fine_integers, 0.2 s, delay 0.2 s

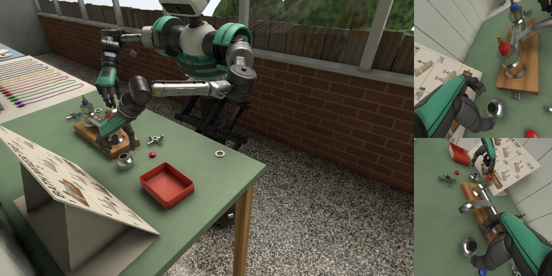R 492 -98 932, -1 0 -100, 80 60 -1, 59, tips 15 9 125, 24 83 126, 6 84 126, -10 41 62, -21 39 57. L 664 206 927, 0 0 -100, -66 75 0, 60, tips 15 -9 124, 24 -84 125, 7 -84 125, -10 -41 62, -22 -40 57. Base. Camera 943 839 1380, -61 -56 -56, -66 75 -4
49215,-9813,93216,-14037,-28065,88,5943,1498,930,12469,2382,8339,12571,642,8405,12562,-976,4103,6242,-2126,3936,5686,66380,20573,92662,-11080,29394,3,5967,1521,-924,12444,2383,-8380,12525,652,-8403,12548,-1001,-4129,6248,-2158,-3996,5663,0,0,0

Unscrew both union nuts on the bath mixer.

50657,-9704,96962,-18261,-25601,162,5882,1500,988,12469,2380,8361,12571,640,8427,12565,-976,4067,6536,-2134,3945,5876,65967,19641,98017,-7677,30454,-10,5952,1516,-891,12444,2381,-8403,12525,648,-8431,12550,-1000,-4084,6491,-2163,-3964,5830,3,-1,-1
